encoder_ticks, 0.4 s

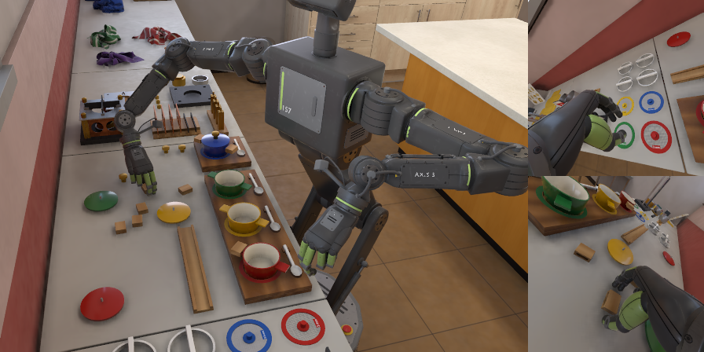R joints 56 76 -91 82 132 -53 -99, 368 -403 19, -1 1 -100, 20 98 0, 57, tips 15 10 125, 24 83 125, 6 83 125, -10 40 66, -21 40 59. L joints 89 91 -92 135 61 -63 51, 384 335 230, 0 0 -100, -100 0 0, 23, tips 15 -28 124, 24 -66 126, 6 -65 125, -10 -40 66, -21 -39 59. Torso joints 458. Base. Camera 978 764 936, -58 -59 -56, -73 68 4
2689,2908,1012,2980,3552,1451,925,57,15,10,125,24,83,125,6,83,125,-10,40,66,-21,40,59,3064,3086,1004,3580,2737,1334,2627,23,15,-28,124,24,-66,126,6,-65,125,-10,-40,66,-21,-39,59,458,0,0,2048

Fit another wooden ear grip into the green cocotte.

2682,2903,1013,2974,3555,1455,919,49,15,16,125,24,77,125,6,77,125,-10,40,65,-21,40,59,3064,3086,1004,3580,2737,1334,2627,23,15,-27,124,24,-66,126,6,-65,125,-10,-40,66,-21,-40,59,458,0,0,2048
